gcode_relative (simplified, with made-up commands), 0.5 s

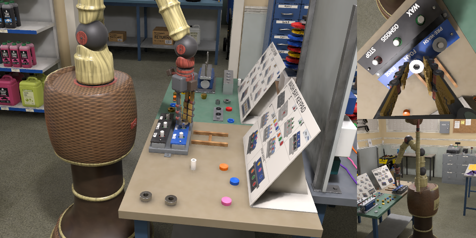R 449 -102 908, 0 0 -100, 50 87 0, 34. Base. Camera 736 -1305 1498, -22 87 -43, 97 26 2

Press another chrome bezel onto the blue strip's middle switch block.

G91 G1 X-0.2 Y-0.4 Z-19.9 A0.0 B0.0 C0.0 S0.0
